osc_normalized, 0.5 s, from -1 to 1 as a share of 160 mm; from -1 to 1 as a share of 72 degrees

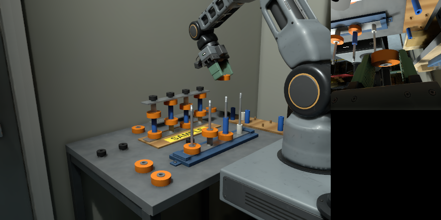R 441 -142 1063, -54 -2 -84, 3 -100 0, 46. Base. Camera -170 634 1182, 75 -62 -25, -64 -77 -3

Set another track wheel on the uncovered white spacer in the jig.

[-0.403, 0.231, -0.103, 0.000, 0.002, -0.021, 0.23, 0.000, 0.000, 0.000]
